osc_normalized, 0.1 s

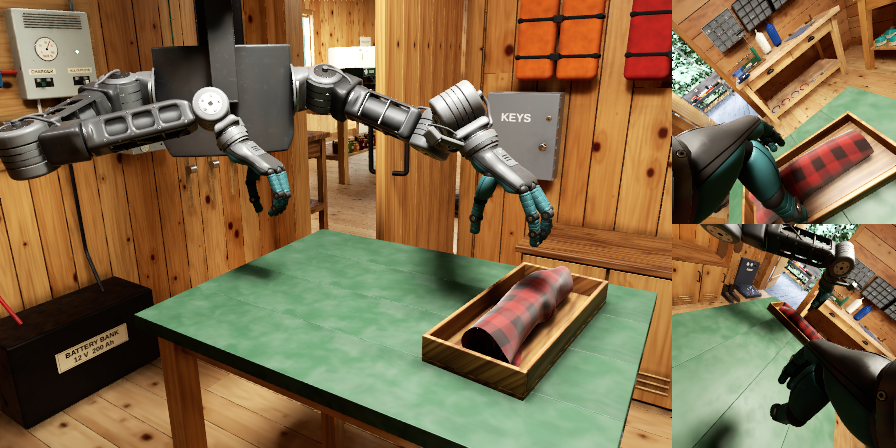R 386 67 163, 1 1 -100, 58 82 1, 31, tips 15 24 124, 21 70 125, 4 70 125, -12 70 122. L 671 433 167, 1 0 -100, -79 -61 -1, 88, tips 15 5 124, 21 -99 125, 4 -98 125, -12 -99 122. Base. Camera 1425 10 446, -94 18 -30, 19 98 -3

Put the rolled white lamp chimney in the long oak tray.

done
